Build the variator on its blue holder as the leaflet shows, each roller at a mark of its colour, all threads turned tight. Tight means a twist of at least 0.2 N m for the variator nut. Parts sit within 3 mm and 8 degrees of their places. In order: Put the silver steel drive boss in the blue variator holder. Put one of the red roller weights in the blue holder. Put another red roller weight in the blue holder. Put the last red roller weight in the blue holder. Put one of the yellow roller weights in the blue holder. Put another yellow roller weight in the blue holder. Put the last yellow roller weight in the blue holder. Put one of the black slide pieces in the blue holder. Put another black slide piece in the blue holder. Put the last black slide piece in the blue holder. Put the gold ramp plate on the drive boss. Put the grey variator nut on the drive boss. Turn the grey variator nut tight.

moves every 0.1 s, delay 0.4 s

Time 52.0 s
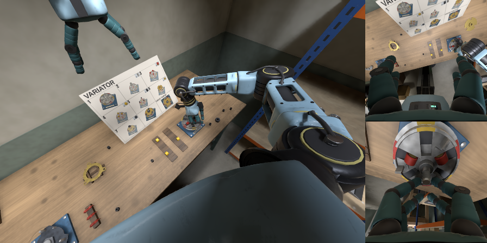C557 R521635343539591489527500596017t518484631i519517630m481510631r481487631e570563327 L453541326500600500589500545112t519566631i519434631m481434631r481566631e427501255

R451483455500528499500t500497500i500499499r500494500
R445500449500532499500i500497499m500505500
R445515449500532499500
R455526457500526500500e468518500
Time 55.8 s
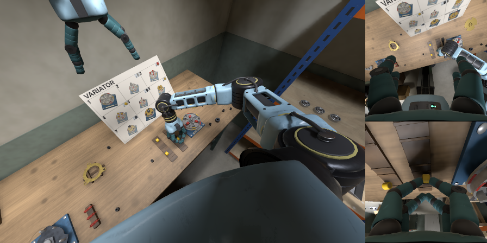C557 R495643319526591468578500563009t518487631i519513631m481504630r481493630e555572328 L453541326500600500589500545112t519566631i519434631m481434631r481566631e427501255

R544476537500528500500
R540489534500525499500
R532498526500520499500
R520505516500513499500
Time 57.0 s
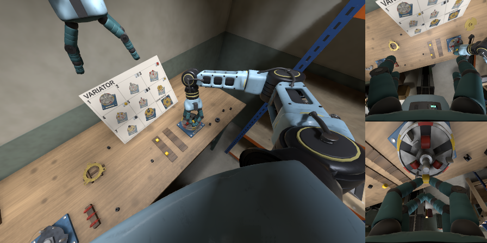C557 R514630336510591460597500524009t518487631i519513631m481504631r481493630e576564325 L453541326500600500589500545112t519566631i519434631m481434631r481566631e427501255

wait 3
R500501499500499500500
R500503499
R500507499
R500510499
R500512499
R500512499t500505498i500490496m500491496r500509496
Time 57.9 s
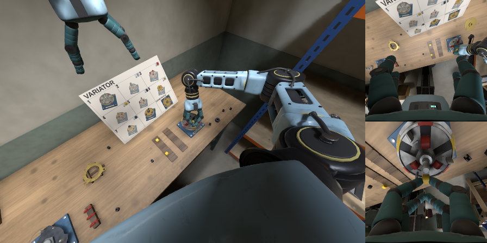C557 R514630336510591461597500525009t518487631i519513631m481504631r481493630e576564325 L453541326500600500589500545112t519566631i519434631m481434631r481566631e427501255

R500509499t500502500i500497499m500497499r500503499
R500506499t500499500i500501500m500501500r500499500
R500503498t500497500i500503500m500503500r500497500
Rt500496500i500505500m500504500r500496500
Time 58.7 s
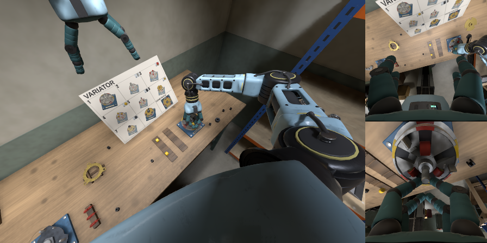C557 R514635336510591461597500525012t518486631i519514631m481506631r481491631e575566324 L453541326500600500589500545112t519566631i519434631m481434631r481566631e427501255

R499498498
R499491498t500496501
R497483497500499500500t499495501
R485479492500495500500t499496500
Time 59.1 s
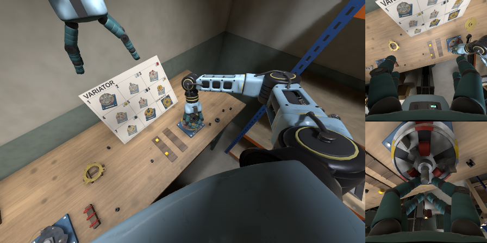C557 R514635336510591461597500525017t518484630i519518631m481509631r481488631e575566324 L453541326500600500589500545112t519566631i519434631m481434631r481566631e427501255

R470480486500490500500t499493500i500503500m500509500r500494500
R451487479500484500500t500496500m500511500r500493500
R436495474500480500500t500501500i500503500e438504514
R426499470500477500500i500502500
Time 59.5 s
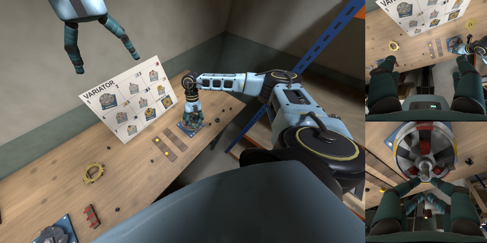C557 R514633336510591461597500525018t519482631i519516631m481509631r481487631e575565324 L453541326500600500589500545112t519566631i519434631m481434631r481566631e427501254

R422501468500476500500
R422504467500476501500
R426508467500477501500t501500500
R438513472500481501500
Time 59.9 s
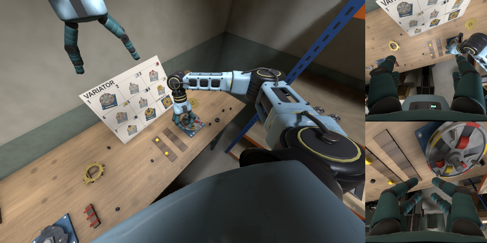C557 R500629331517591463591500541025t518478631i519519631m481519631r481481631e565566328 L453541326500600500589500545112t519566631i519434631m481434631r481566631e427502255

R452517478501485501500
R471518486
R485516492
R495511497
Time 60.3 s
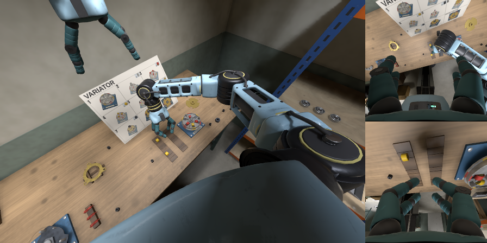C557 R477631321526591467578500562024t518480631i519520631m481520631r481480631e541568328 L453541326500600500589500545112t519566631i519434631m481434631r481566631e427501255

hold
hold
hold
hold
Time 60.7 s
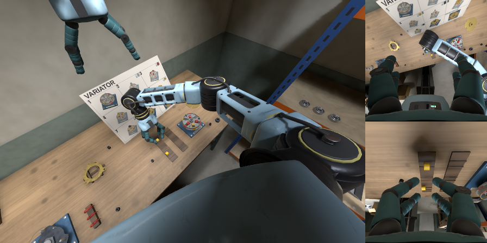C557 R467637317529591471572500570024t519480631i519520631m481520631r481480631e526570323 L453541326500600500589500545112t519566631i519434631m481434631r481566631e428501255

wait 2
R502509499499499500500
R503517500t500504500i500495500m500495500r500504500
R503522499
R502521500t500504500m500495500r500504500
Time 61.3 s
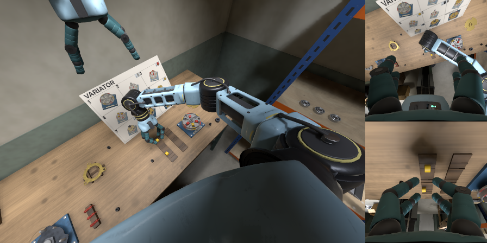C557 R467637317528591471571500570024t519480631i519520631m481520631r481480631e526571323 L453541326500600500589500545112t519566631i519434631m481434631r481566631e427501255

R501516499t500504500i500495500m500495500r500504500
R501511499t500504500i500495500m500495500r500504500
R501506499t500504500m500495500r500504500
Rt499500500i500500501m500495500r500504500
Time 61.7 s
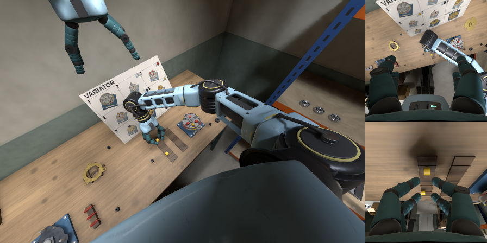C557 R468641317529591470571501570018t519482631i519517631m481517631r481483631e525572323 L453541326500600500589500545112t519566631i519434631m481434631r481566631e427501255

Rt500499500m500495500r500504500
Ri500500499m500495500r500504500
Rm500495500r500504500
Rr500504500
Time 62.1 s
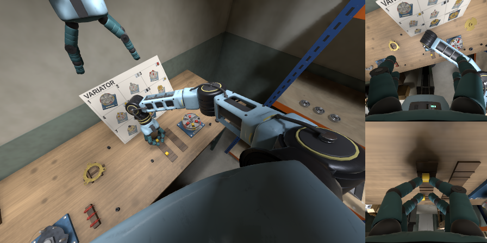C557 R468645317529591470571501571011t519486631i519513631m481512631r481487631e525574322 L453541326500600500589500545112t519566631i519434631m481434631r481566631e427501255

Rr500504500
Rt500502499i500496499m500496498r500503499
Rt500506498i500491497m500491495r500507496
Rt500509497i500487495m500487493r500512494
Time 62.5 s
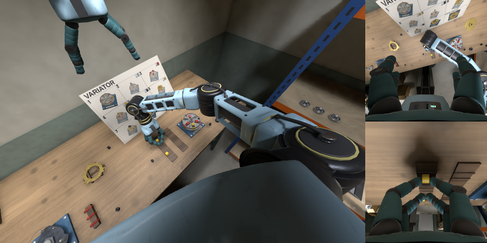C557 R468646317529591470571501571013t519485631i519514631m481506631r481491631e525574322 L453541326500600500589500545112t519566631i519434631m481434631r481566631e427501255

R500498499m500487493r500512494
R500492499i500488495
R501482499i500487495
R503468500501498499500
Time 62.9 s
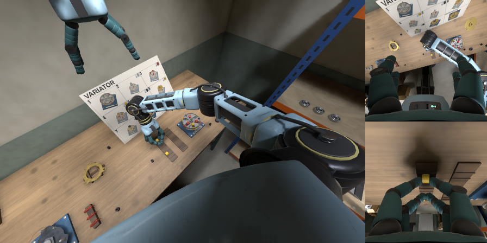C557 R468646317529591470571501571011t519486631i519513631m481505631r481492631e525574322 L453541326500600500589500545112t519566631i519434631m481434631r481566631e427501255

R506456503500495499500
R515446509500487499500
R525444517500477500500e517465516
R540456527500464500500e526465516
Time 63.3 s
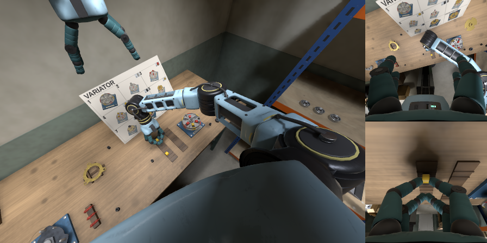C557 R468644317529591470571501571009t519487630i519512631m481504631r481493631e525574322 L453541326500600500589500545112t519566631i519434631m481434631r481566631e427501255

R553473536500453500500e535469515
R562487541499446499500e543475513
R567495544499442498500
R569498545500440498500
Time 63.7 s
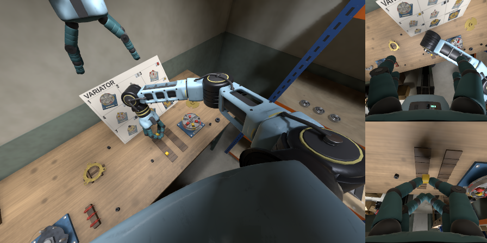C557 R473628321532591476560500580009t519487631i519512631m481504631r481493631e531563327 L453541326500600500589500545112t519566631i519434631m481434631r481566631e427501255

R570499545500440498500
R569500544500440499500
R566502542500443499500
R554508533500453499500
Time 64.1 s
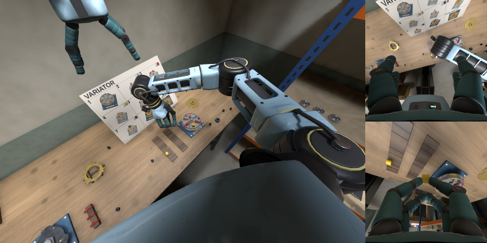C557 R491623334540592497509500600009t519487631i519512631m481504631r481493631e546556331 L453541326500600500589500545112t519566631i519434631m481434631r481566631e427502255

R540515524500465498500
R523518513500479499500
R511516506
R503511501
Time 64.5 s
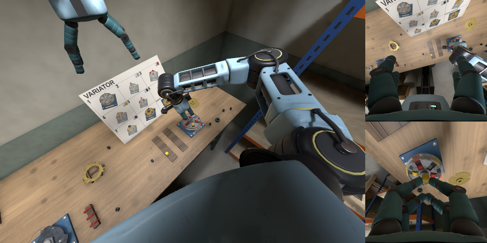C557 R509623347536592518455499590009t519487631i519512631m481504631r481493631e563552330 L453541326500600500589500545112t519566631i519434631m481434631r481566631e427501255

hold
hold
hold
R500499499
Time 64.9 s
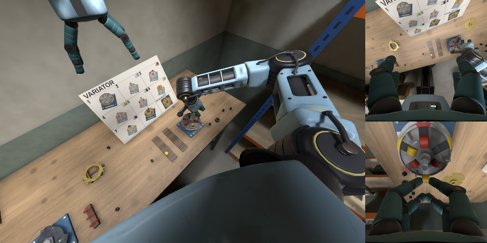C557 R518628353529591528431500572009t519487631i519512631m481504630r481493631e573552327 L453541326500600500589500545112t519566631i519434631m481434631r481566631e427502255

R500499499
hold
hold
hold
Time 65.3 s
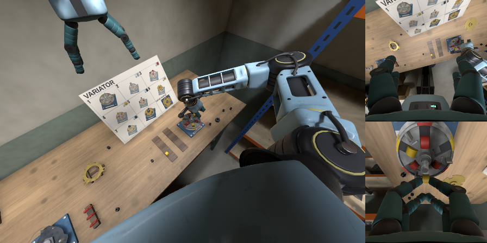C557 R519629353529591529430500571009t519487631i519512631m481504630r481493631e574553327 L453541326500600500589500545112t519566631i519434631m481434631r481566631e427501255

R500501498
R499503498
R499507498500499499500
R499510498
R500512498
R500512499t500505498i500490496m500491496r500509496
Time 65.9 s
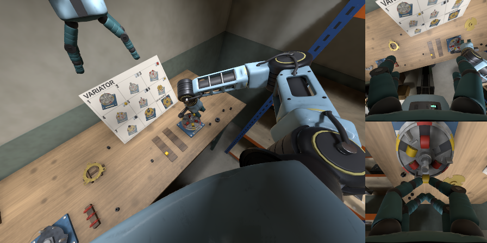C557 R519630353529591529430500571009t519487631i519512631m481504630r481493631e574553327 L453541326500600500589500545112t519566631i519434631m481434631r481566631e427501255

R500509499t500502500i500497499m500497499r500503499
R499506499t500499500i500501500m500501500r500499500
Rt500497500i500503500m500503500r500497500
Rt500496500i500504500m500504500r500496500
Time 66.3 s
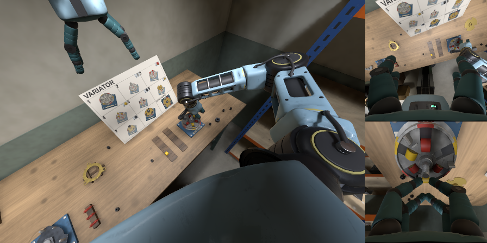C557 R519633353530591529429501571009t519487631i519512631m481504631r481493631e573554327 L453541326500600500589500545112t519566631i519434631m481434631r481566631e427501255

hold
Rt500497500i500501500
Rt500497500
Rt500497500r500499500
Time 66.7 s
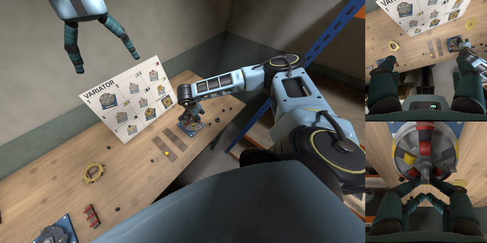C557 R519635353530591529429501571013t519485631i519514631m481507631r481491631e572555328 L453541326500600500589500545112t519566631i519434631m481434631r481566631e427501255

R501498499
R501491499501500501500
R499483496501502501500
R492479486501511501500t499498501
R481480472500522500500t499494501i500503500m500508500r500493500
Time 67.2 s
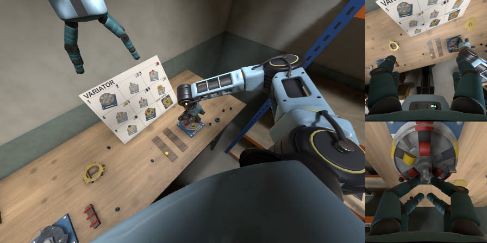C557 R519635353530591529429501571018t519482630i519516631m481509631r481488631e572555328 L453541326500600500589500545112t519566631i519434631m481434631r481566631e427501255

R468487456500536500500t500499500i500504500m500510500
R459495443500547500500m500510500
R453500435500555500500t500502500
R452501430499558500500r500498500
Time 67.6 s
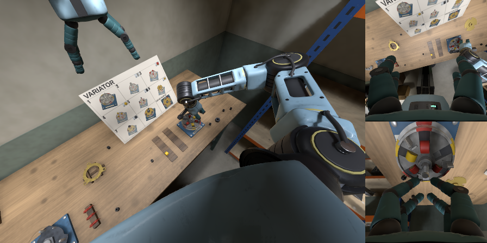C557 R518631352530591528433499575020t519480631i519516631m481509631r481488631e573554327 L453541326500600500589500545112t519566631i519434631m481434631r481566631e427501255

R452501428499560500500
R452502428499560500500
R453505429499559500500
R455509432500557500500
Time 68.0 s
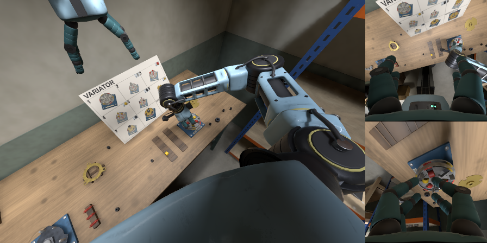C557 R506629335539591511475499597024t519479631i519520631m481519631r481481631e560557330 L453541326500600500589500545112t519566631i519434631m481434631r481566631e427501255

R462514442500549500500
R470517454500538500500
R481517471499525501500
R490515484
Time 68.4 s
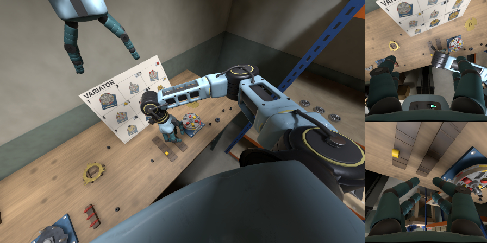C557 R491630313538592486536500593024t519480631i519520631m481520631r481480631e546564330 L453541326500600500589500545112t519566631i519434631m481434631r481566631e427501255

R496511493
R499506497
hold
hold
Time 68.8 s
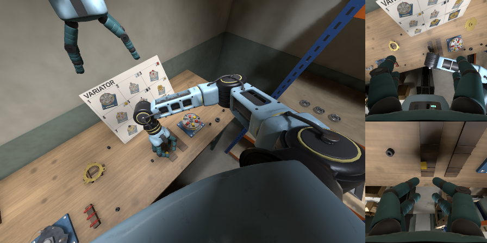C557 R482635300530591472570499572024t519480631i519520631m481520631r481480631e540570328 L453541326500600500589500545112t519566631i519434631m481434631r481566631e428501255

hold
hold
hold
R501509500500492500500
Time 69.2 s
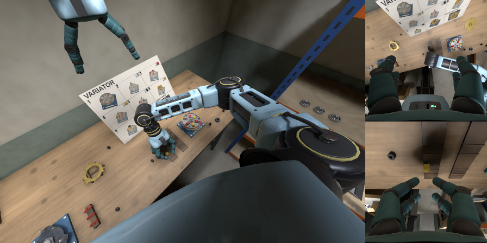C557 R482637299528591471572500570024t519480631i519520631m481520631r481480631e540572327 L453541326500600500589500545112t519566631i519434631m481434631r481566631e427501255

R502517501500486500500t500505500i500495500m500495500r500505500
R502522501501486499500
R502521501t500505500m500495500r500505500
R501516500501496500500t500505500i500495500m500495500r500505500
R501511499t500505500i500495500m500495500r500505500
Rt500505500i500495500m500495500r500505500
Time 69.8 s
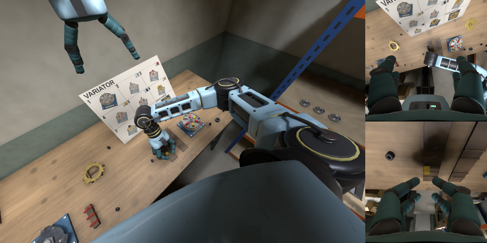C557 R482640299530591473566501575020t519482631i519518631m481518631r481482631e539573327 L453541326500600500589500545112t519566631i519434631m481434631r481566631e427501255

R500503499t500500499i500501500m500495500r500505500
Rt500500499m500495500r500505500
Ri500499499m500495500r500505500
Rm500495500r500505500
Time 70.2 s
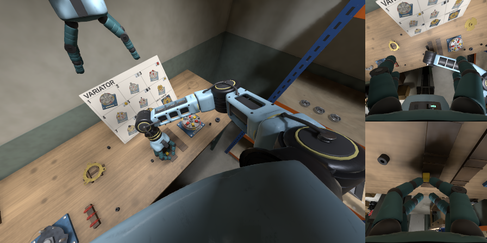C557 R482645299532591475562500579010t518487631i519514631m481512631r481488631e537575325 L453541326500600500589500545112t519566631i519434631m481434631r481566631e427501255

Rt500503499i500494498m500496498r500504498
Rt500506498i500489496m500492495r500508495
Rt500508497i500485494m500489493r500511493
Rt500508497i500487495
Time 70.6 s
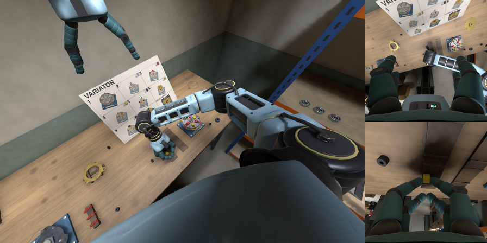C557 R482646299532591475562500579012t518487631i519515631m481507631r481493631e537575325 L453541326500600500589500545112t519566631i519434631m481434631r481566631e427502255

Ri500487495
R500498499t500508497r500510495
R500492499
R500484501500502500500
R497475512500511500500
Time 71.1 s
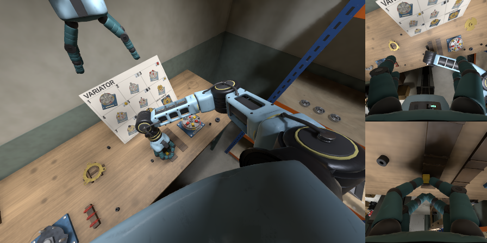C557 R482646299532591475562500579009t518488630i519513631m481506630r481494630e537575325 L453541326500600500589500545112t519566631i519434631m481434631r481566631e427501255

R494469525500523500500
R489466542500538500500
R486468555500550500500
R487471562500558500500
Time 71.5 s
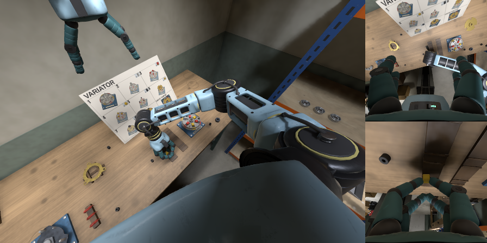C557 R482643300532591475563500578009t518488630i519513631m481506630r481494630e538574326 L453541326500600500589500545112t519566631i519434631m481434631r481566631e427501255

R491476564500562500500
R500482559500564500500
R509489554501565500500
R516494549501565500500
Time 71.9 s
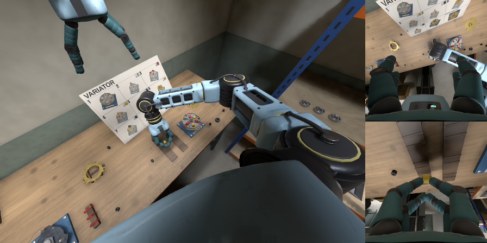C557 R479633312520591465588500548009t518488630i519513631m481506630r481494630e542570328 L453541326500600500589500545112t519566631i519434631m481434631r481566631e427501255

R521497546501564500500
R524497542500564500500
R527498537500564500500
R531497529500565500500
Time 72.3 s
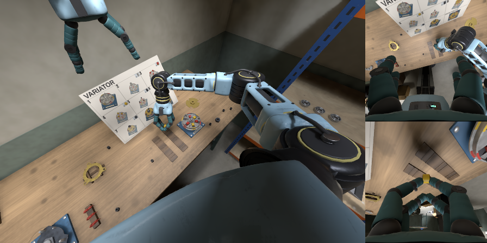C557 R478628330493591460599500483009t518488630i519513631m481506630r481494630e552568329 L453541326500600500589500545112t519566631i519434631m481434631r481566631e427501255

R535496520500565500500
R539495511500564500500
R540494505500562500500
R535498500500553500500
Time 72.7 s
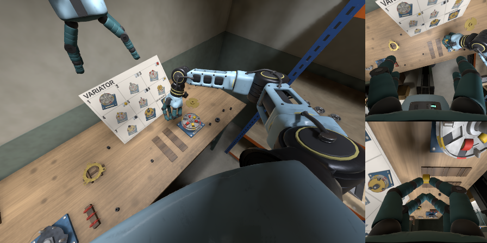C557 R484627344470592474566500425009t518488630i519513631m481506630r481494630e568567327 L453541326500600500589500545112t519566631i519434631m481434631r481566631e427501255

R528503499500543501500
R517508498500528500500
R509510499
R503508499
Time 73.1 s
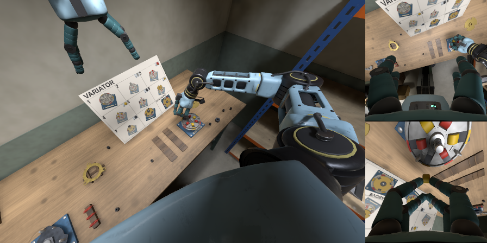C557 R496626349460592499504500400009t518488630i519513631m481506630r481494630e585564320 L453541326500600500589500545112t519566631i519434631m481434631r481566631e427501255

hold
hold
hold
hold
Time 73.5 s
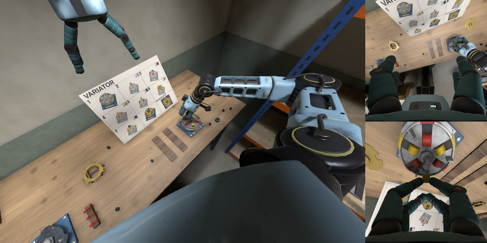C557 R501628349461591511474500403009t518488630i519513631m481506630r481494630e592562316 L452541326500600500589500545112t519566631i519434631m481434631r481566631e427502255

hold
hold
hold
hold
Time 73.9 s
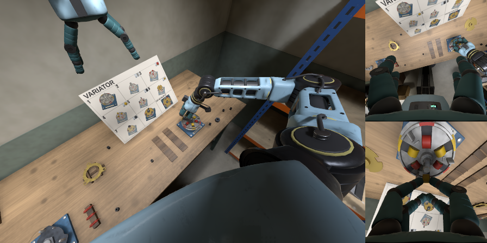C557 R502629349461592511473500404009t518488630i519513631m481506630r481494630e592562315 L453541326500600500589500545112t519566631i519434631m481434631r481566631e427502255

hold
hold
hold
R499499498
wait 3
R499501498
R499503498500501500500
R499507498e498499502
R500510498
R500511499
R500511499t500506498i500491497m500492497r500508497
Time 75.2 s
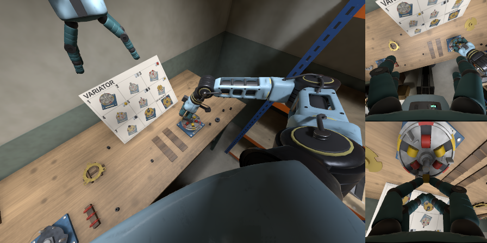C557 R501630349461592511473500404009t518488630i519513631m481506630r481494630e592562315 L453541326500600500589500545112t519566631i519434631m481434631r481566631e427502255

R500509499t500502499i500497499m500497499r500503499
R500507499t500499500i500501500m500501500r500499500
Rt500497500i500503500m500503500r500497500
Rt500495500i500504499m500504499r500496499
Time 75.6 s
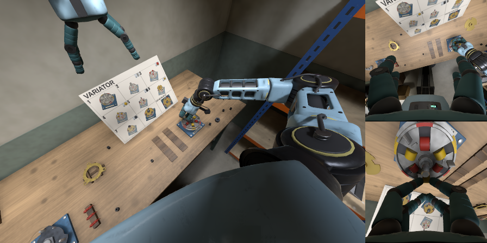C557 R501633349461592511472500404009t518488630i519513631m481506630r481494630e592563316 L453541326500600500589500545112t519566631i519434631m481434631r481566631e427502255

Rt500496500
Ri500501500m500502500r500498500
Rt500497501i500499500
Rt500496501
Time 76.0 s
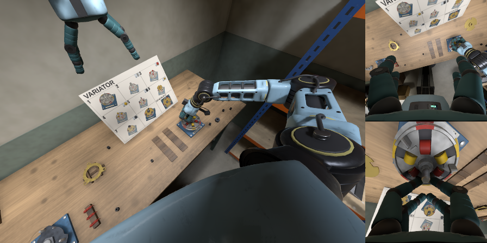C557 R501635349461592511472500404013t519487630i519516631m481508630r481492630e591563316 L453541326500600500589500545112t519566631i519434631m481434631r481566631e427502255

R499498499
R499491499
R500482500500499500500t499496501
R509472502500493500500
R521468506501484500500t499495501i500502500m500506500r500494500
